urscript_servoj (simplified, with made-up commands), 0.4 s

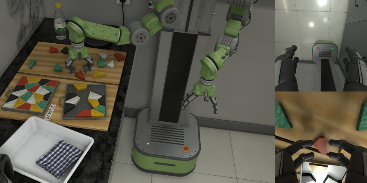R joints 64 -29 74 66 123 144 -54, 239 -523 42, 0 0 -100, -38 92 0, 36, tips 18 -26 131, 18 26 130, -18 26 131, -18 -26 131. L joints -22 -36 70 76 123 144 -125, 381 77 26, 0 0 -100, 0 -100 0, 126, tips 18 74 147, 18 -74 147, -18 -74 147, -18 74 147. Torso joints 712. Base. Camera 1406 -172 978, -75 -3 -66, -10 99 7
right: servoj([1.1199, -0.5054, 1.2906, 1.1525, 2.1516, 2.5123, -0.9367])
right: rq_move(182)
right: set_thumb([0.018, -0.026, 0.131])
right: set_index([0.018, 0.026, 0.130])
right: set_middle([-0.018, 0.026, 0.131])
right: set_ring([-0.018, -0.026, 0.131])
left: servoj([-0.3811, -0.6321, 1.2279, 1.3350, 2.1533, 2.5052, -2.1780])
left: rq_move(0)
left: set_thumb([0.018, 0.074, 0.147])
left: set_index([0.018, -0.074, 0.147])
left: set_middle([-0.018, -0.074, 0.147])
left: set_ring([-0.018, 0.074, 0.147])
set_torso([0.712])
set_base([0.000, 0.000, 0.0000])

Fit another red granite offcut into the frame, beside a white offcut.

right: servoj([1.1183, -0.4975, 1.2657, 1.1592, 2.1647, 2.4929, -0.9251])
right: rq_move(181)
right: set_middle([-0.018, 0.027, 0.131])
right: set_ring([-0.018, -0.027, 0.131])
set_base([0.000, 0.000, 0.0003])
